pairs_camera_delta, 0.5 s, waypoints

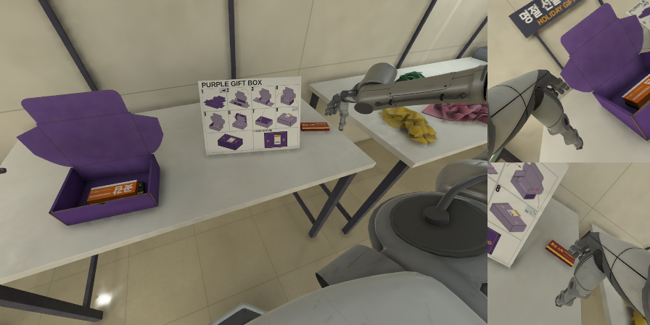R 372 -176 788, -1 70 72, -7 -71 70, 94, tips 10 -4 134, 25 106 136, 7 106 136, -11 107 131. L -661 81 498, -2 24 97, 3 97 -24, 104, tips 9 11 133, 25 -113 135, 6 -113 136, -12 -113 132. Base. Head -27 46. Camera 1386, 0 -69 -72

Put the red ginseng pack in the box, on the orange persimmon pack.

R: position x=-10 y=-63 z=+137 rotation rx=+0.3 ry=+2.4 rz=+1.9 grip=+1 thumb thumb_x=+0 thumb_y=+0 thumb_z=+0 index index_x=+0 index_y=+0 index_z=+0 middle middle_x=+0 middle_y=+0 middle_z=+0 ring ring_x=+0 ring_y=+0 ring_z=+0 | L: position x=+0 y=+0 z=+1 rotation rx=+0.0 ry=+0.1 rz=+0.0 thumb thumb_x=+0 thumb_y=+0 thumb_z=+0 index index_x=+0 index_y=+0 index_z=+0 middle middle_x=+0 middle_y=+0 middle_z=+0 ring ring_x=+0 ring_y=+0 ring_z=+0 | base forward=+0 left=+0 turn_left=+0.0 | head pan=+0.1 tilt=+0.0
